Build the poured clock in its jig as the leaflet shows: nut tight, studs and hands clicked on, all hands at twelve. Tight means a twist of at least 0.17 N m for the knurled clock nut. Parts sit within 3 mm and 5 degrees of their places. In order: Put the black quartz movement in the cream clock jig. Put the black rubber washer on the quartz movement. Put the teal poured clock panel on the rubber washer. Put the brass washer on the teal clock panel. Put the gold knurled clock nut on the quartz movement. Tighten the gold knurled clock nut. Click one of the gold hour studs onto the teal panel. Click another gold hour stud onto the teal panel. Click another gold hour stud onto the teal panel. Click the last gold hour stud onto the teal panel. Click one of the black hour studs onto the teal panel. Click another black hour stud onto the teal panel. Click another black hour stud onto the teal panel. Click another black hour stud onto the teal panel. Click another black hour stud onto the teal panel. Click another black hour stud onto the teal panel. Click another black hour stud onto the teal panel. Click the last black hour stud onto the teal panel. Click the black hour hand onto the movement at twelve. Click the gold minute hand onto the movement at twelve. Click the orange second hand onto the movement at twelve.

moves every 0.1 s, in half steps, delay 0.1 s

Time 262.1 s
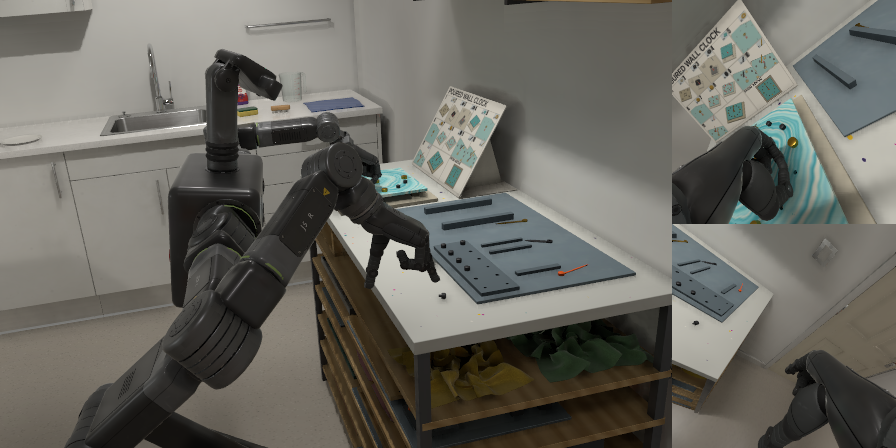C520 R520610483500600501600500509065t515491624i515599626m507544574r490540566l479539560e455598424 L513643710501600500407501464000t517459606i519450608m507455562r490458556l478459551e412597695

hold
hold
L503484486500506500500t501493496i501506496
L508472468500512500500t501498498i500500498m500501503r500501502l500501501
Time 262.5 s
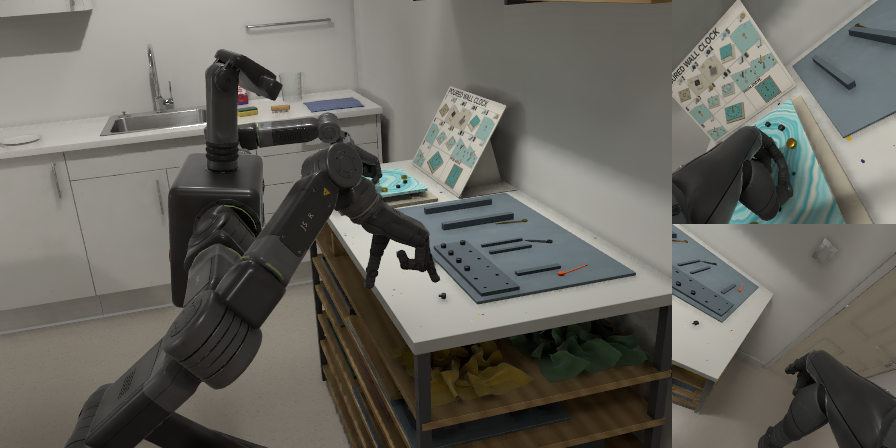C520 R520610483500600501600500509065t515491624i515599626m507544574r490540566l479539560e455598424 L513643710501600500406501465000t517459606i519450608m507455562r490457556l478459551e412597695

L515466442500522500500t500507500i499491500m500501507r500502506l501502506
L519468419498530501500t500511500i498486500m500502509r500504508l501502505
L520478406500536500500t500511501m500500508r500502508l500501504
L521490400500540500500l500500502
